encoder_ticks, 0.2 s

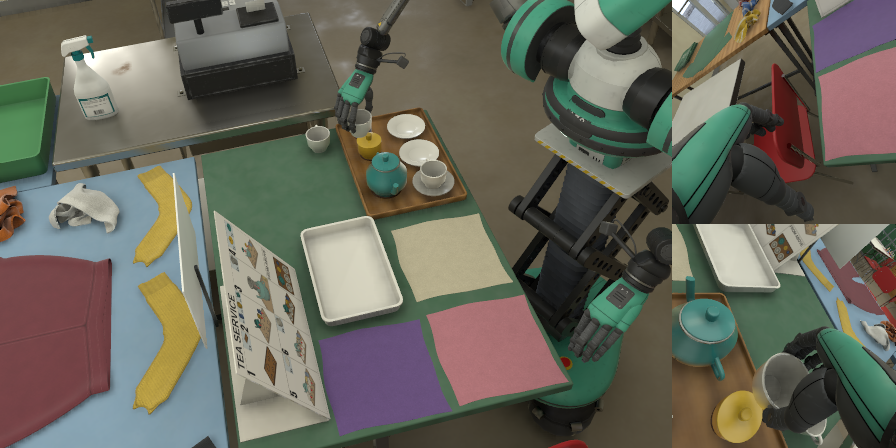R joints -3 133 -50 109 36 25 68, 342 -515 154, 0 1 -100, 96 28 0, 63, tips 14 8 124, 21 85 126, 4 87 125, -13 81 121, -28 82 109. L joints 40 100 -52 134 55 -47 53, 400 331 169, 0 1 -100, -100 0 0, 96, tips 15 12 123, 21 -106 124, 4 -106 125, -13 -107 122, -28 -104 102. Torso joints 303. Base. Camera 1158 662 1282, -35 -58 -73, -81 58 -7
2019,3563,1476,3291,2455,2333,2827,63,14,8,124,21,85,126,4,87,125,-13,81,121,-28,82,109,2508,3187,1458,3572,2675,1513,2651,96,15,12,123,21,-106,124,4,-106,125,-13,-107,122,-28,-104,102,303,0,0,2048

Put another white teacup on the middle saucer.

2095,3584,1392,3359,2457,2326,2780,48,14,25,123,20,76,125,4,81,125,-13,79,121,-28,83,109,2508,3188,1458,3572,2675,1513,2652,96,15,12,123,21,-106,124,4,-106,125,-13,-107,122,-28,-104,102,303,0,0,2048
